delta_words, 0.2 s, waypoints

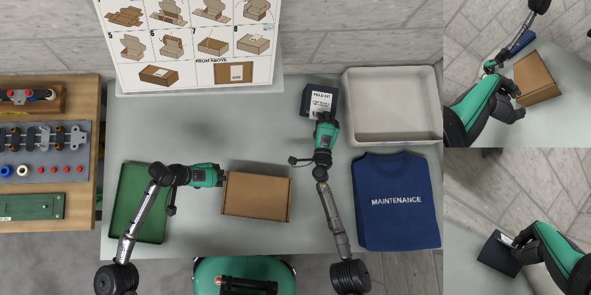R 360 1130 343, 13 63 76, 11 -77 62, 1, tips 15 41 123, 21 57 126, 4 58 126, -13 55 123, -28 52 109. L -37 1058 95, 14 99 0, -99 14 -5, 30, tips 15 -24 124, 21 -69 126, 4 -70 125, -12 -70 121, -27 -72 109. Base. Camera 1211, 0 98 20, 100 0 0

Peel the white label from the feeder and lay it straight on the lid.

R left 3 up 1 near 14 tipaway 0 close 1t501507497i500489496m501493497r501494497l500500500 L up 1 near 2 tipaway 0 close 1t500499500i500501500m500499500r500500500l500500500 B500500500
